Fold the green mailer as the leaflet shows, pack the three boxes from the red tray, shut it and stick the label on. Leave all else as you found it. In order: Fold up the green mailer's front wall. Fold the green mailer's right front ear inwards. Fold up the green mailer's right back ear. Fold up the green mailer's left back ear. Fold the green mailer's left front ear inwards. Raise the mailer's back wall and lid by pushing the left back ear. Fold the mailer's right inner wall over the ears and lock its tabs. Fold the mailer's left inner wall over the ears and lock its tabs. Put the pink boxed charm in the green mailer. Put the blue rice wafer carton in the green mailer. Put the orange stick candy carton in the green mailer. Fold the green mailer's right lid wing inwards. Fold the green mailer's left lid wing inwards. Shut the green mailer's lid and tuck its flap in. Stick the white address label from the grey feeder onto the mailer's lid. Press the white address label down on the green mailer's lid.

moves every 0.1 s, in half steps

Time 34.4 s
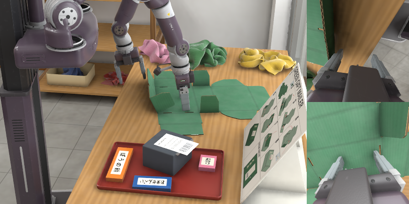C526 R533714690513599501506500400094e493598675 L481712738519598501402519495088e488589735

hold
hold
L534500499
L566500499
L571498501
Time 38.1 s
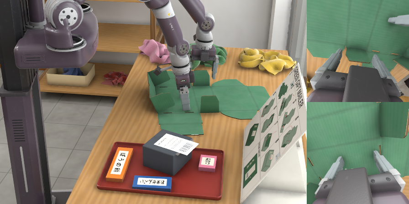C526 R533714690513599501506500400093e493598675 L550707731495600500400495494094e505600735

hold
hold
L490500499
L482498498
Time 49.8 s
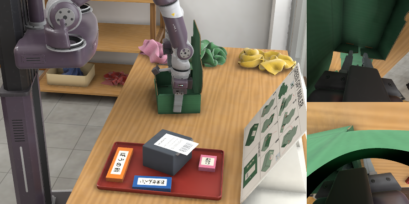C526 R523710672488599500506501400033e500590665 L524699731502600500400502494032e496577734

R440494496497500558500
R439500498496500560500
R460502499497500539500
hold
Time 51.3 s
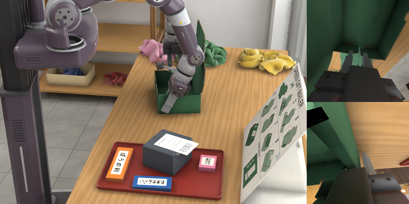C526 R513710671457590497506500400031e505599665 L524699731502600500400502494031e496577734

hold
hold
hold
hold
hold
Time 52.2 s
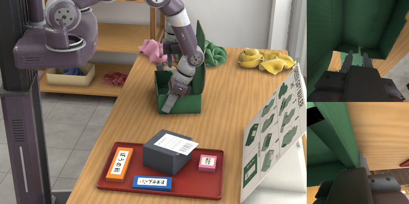C526 R513711671458591497506500400014e505600664 L524699731503600500400503494032e496577734

R496526501
R494524500 L496516501
R492524499 L496504501
R492526499 L495488502500500506497
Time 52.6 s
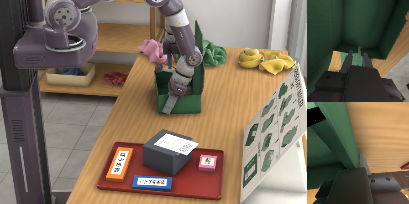C526 R514713671462593498506500400014e504599665 L524699731502600500400502494032e496577734

L495468509
R490522499 L500456517501496503497
R490516499 L503474535501472503500
R490510499 L503496552499446502497
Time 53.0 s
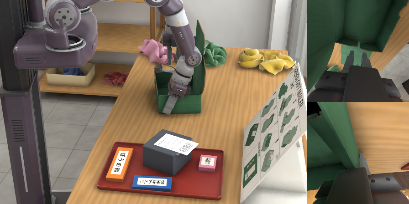C526 R514713671463593498506500400014e504599665 L523692735500600500401500486026e493572737

L501508559500434500500
L498508561500432500497
R490510499 L498508561500432500500
L498508561502432501497
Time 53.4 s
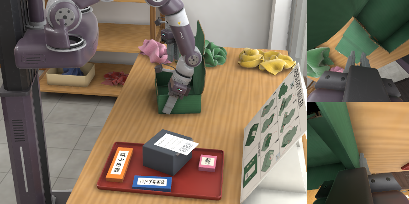C526 R514713671462593498506500400014e504599665 L522694748500600499421500439020e494573746

L499508559502434501500
L499512559500434500497
L498520556500432500500
L498528554502432501497
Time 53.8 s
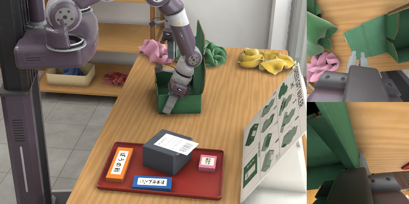C526 R514713671462593498506500400014e504599665 L522697761500600499461499408014e494575756

L500536551502434501500
L499546546501438498497
L500566532501458498500
L499578516502480501497
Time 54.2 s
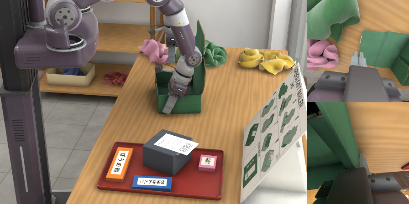C526 R514713671462593498506500400014e504599665 L521705770500600500500500400005e496585763

L500560506502492501500
L500530500
L499514497
L499512497
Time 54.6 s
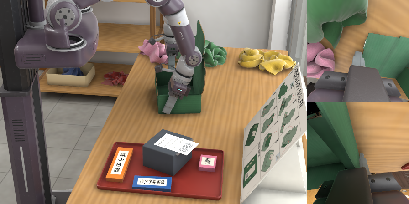C526 R514713671462593498506500400014e504599665 L521716772500600500506500400000e498593764

hold
hold
R490512499499500515490 L503508491500502500500
L505506485
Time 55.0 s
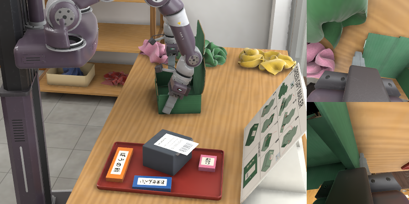C526 R514713671462592498505500400013e504599665 L521716772500600500506500400000e499593764

L505506485
R491512497 L505504487
L504494489
L503480486498502499500
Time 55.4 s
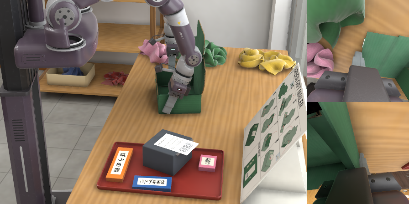C526 R514713671462593498505500400013e504599664 L522716771500600501506501400000e499593763

L502460482492502499500
L500446477485502499500
L501442473479500499500
L501446466475500500500
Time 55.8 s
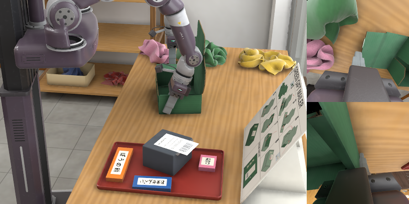C526 R514713671463593498505500400013e504599664 L522705768500600492505492400000e496584763

L502460458477500499500
L501476460484500499500
L500502500500500500500
L500526544516502501500
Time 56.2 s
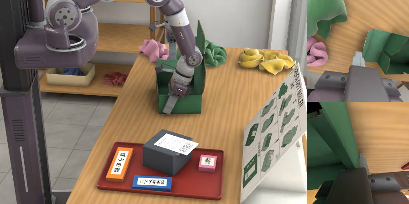C526 R515713671463593498505500400013e504599664 L522700763501599484505484402000e494581764

L498542556525500502500
L500550544527500501500
L500548523
L501542504
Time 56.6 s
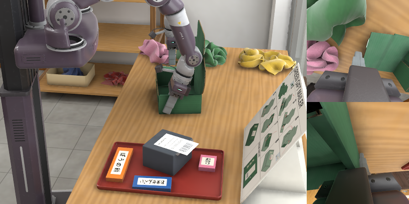C526 R514713671463593498505500400013e504599664 L522710773500600499505499400000e497588765

L500526500
L501508498
L501498498502500501500
L499498497
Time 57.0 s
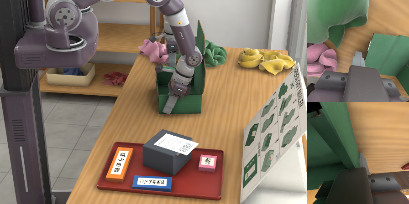C526 R514713671463593498505500400013e504599664 L522714773500600500505500400000e498591765

hold
L501500498
R490510499 L506500489
R492512497 L510496478498502499500
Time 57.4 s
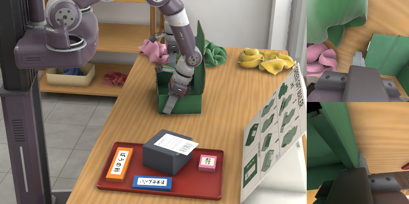C526 R514713671462593498505500400013e504599664 L522714772500600500505500400000e498591764

R492512497 L507472468490502499500
L503448461481500500500
L502440452466500501500
L500444443456500500500
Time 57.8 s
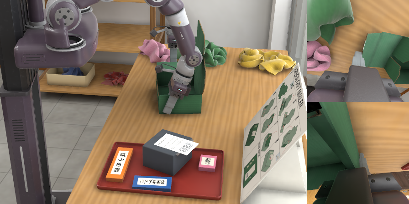C526 R515713671463593498505500400013e504599664 L523705765500599486505486401000e496585764

L502450437454500499500
L504458438458500498520
L504472444463500498500
L502486450466500499540
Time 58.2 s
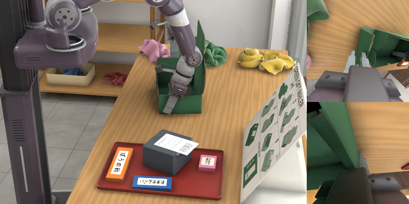C526 R515713671463593498505500400013e504599664 L524696752502591458504458410020e493582766

L502498458468500500535
L501506466471500499540
L502512469475500498500
L501516471481500500500
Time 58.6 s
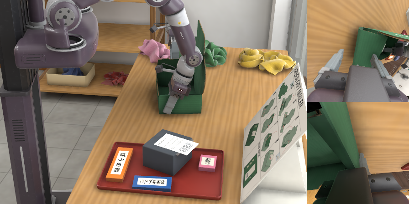C526 R515713671463593498505500400013e504599664 L524697745503580440503439420086e495588769

L500512481489500501500
L501504492
hold
L501500498
